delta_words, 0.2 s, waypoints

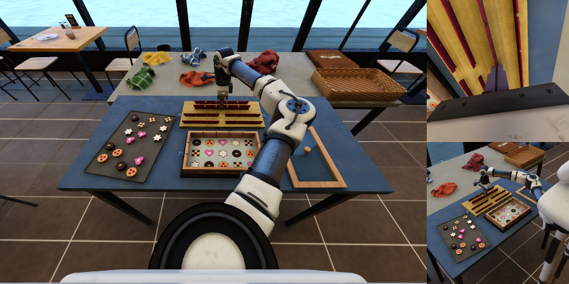R 41 482 616, 0 100 0, 1 0 100, 2. Base. Head 0 52. Camera 511, 0 78 62, 100 0 0

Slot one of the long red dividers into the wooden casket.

R up 34 near 15 close 2
